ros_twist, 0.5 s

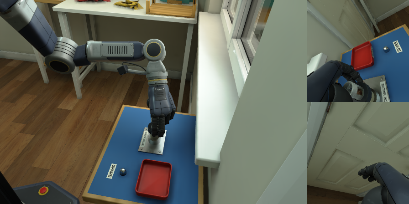R 534 -161 1025, 0 0 -100, 100 0 0, 96, tips 15 -12 123, 21 106 124, 4 106 125, -13 107 122, -28 104 102. L 450 374 829, 0 0 -100, -66 75 -1, 41, tips 13 -18 124, 24 -73 125, 6 -74 125, -10 -41 58, -21 -40 52. Base. Camera 674 -66 1325, -37 69 -62, 87 49 3

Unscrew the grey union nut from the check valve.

right_twist: {linear: {x: 0.000, y: -0.001, z: 0.000}, angular: {x: 0.00, y: 0.00, z: 0.00}}
right_gripper: {position: 0.096}
right_thumb: {thumb_x: 0.000, thumb_y: 0.000, thumb_z: 0.000}
right_index: {index_x: 0.000, index_y: 0.000, index_z: 0.000}
right_middle: {middle_x: 0.000, middle_y: 0.000, middle_z: 0.000}
right_ring: {ring_x: 0.000, ring_y: 0.000, ring_z: 0.000}
right_little: {little_x: 0.000, little_y: 0.000, little_z: 0.000}
left_twist: {linear: {x: 0.001, y: -0.001, z: 0.000}, angular: {x: 0.00, y: 0.00, z: 1.88}}
left_gripper: {position: 0.025}
left_thumb: {thumb_x: 0.002, thumb_y: -0.020, thumb_z: -0.004}
left_index: {index_x: -0.001, index_y: 0.011, index_z: -0.003}
left_middle: {middle_x: 0.000, middle_y: 0.010, middle_z: -0.004}
left_ring: {ring_x: -0.002, ring_y: -0.003, ring_z: -0.003}
left_little: {little_x: -0.001, little_y: -0.002, little_z: 0.000}
cmd_vel: {linear: {x: 0.000, y: 0.000}, angular: {z: 0.000}}
